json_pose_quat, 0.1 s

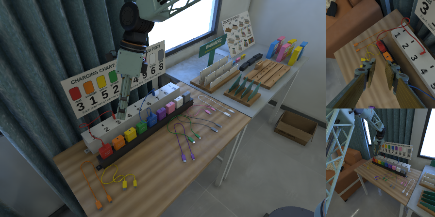R 880 460 249, -3 38 -92, 75 -60 -28, 29. Camera 370 715 744, 55 -51 -66, -69 -72 -2
{"arm": {"position": [0.880, 0.460, 0.249], "rotation": [0.184, -0.892, -0.406, -0.066], "gripper": 0.029}}

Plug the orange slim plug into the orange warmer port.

{"arm": {"position": [0.861, 0.493, 0.236], "rotation": [0.162, -0.924, -0.346, -0.009], "gripper": 0.046}}
